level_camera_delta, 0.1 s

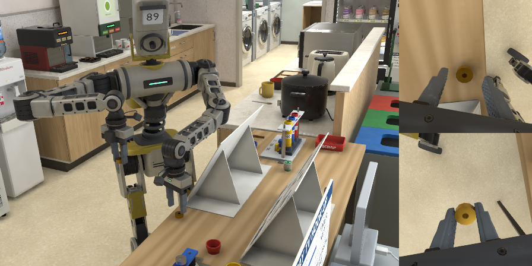R -294 622 1341, 0 100 0, 82 0 -58, 29. L -102 756 1245, 0 100 0, -69 0 73, 53. Base. Camera 804, -1 37 93, 100 4 0

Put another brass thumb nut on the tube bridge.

R500500500500500500471 L504523502500500500500 B500500500
